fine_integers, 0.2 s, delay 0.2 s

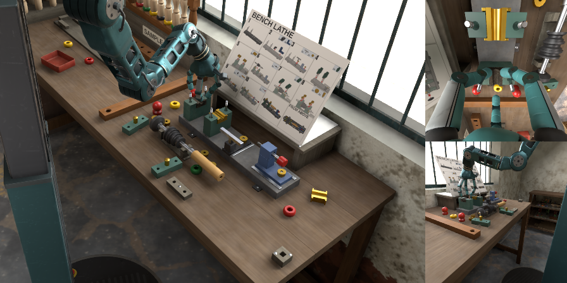R 444 296 131, 0 0 -100, -99 11 0, 49, tips 0 -18 152, 16 9 152, -54 31 153. Base. Camera -12 -1047 1093, 27 72 -64, 95 -30 7
44375,29575,13073,20966,-23375,-19,4922,0,-1789,15209,1570,906,15249,-5432,3136,15277,0,0,0

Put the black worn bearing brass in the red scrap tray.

44339,29567,9774,20957,-23364,-18,4940,0,-1799,15209,1502,875,15227,-5470,3177,15270,-18,0,-4
